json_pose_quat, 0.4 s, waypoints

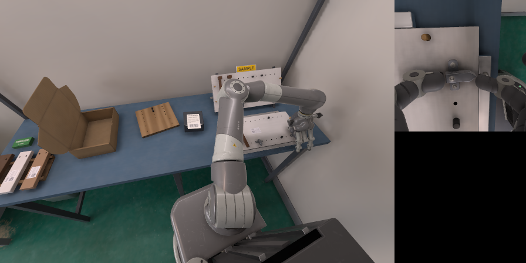R 260 -609 28, -12 -18 -98, -96 28 7, 39, tips 0 -32 157, 30 94 176, 0 30 161, -30 94 177. Base. Head -23 53. Camera 9 128 746, 56 -24 -79, -39 -92 0
{"arm": {"position": [0.260, -0.609, 0.028], "rotation": [0.104, 0.599, -0.793, 0.035], "gripper": 0.039, "thumb": [0.000, -0.032, 0.157], "index": [0.030, 0.094, 0.176], "middle": [0.000, 0.030, 0.161], "ring": [-0.030, 0.094, 0.177]}, "base": [0.000, 0.000, 0.000], "head": [-0.398, 0.919]}

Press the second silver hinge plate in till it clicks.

{"arm": {"position": [0.258, -0.610, 0.028], "gripper": 0.049, "thumb": [0.000, -0.036, 0.158], "index": [0.030, 0.117, 0.163], "middle": [0.000, 0.035, 0.161], "ring": [-0.030, 0.121, 0.160]}, "head": [-0.396, 0.919]}
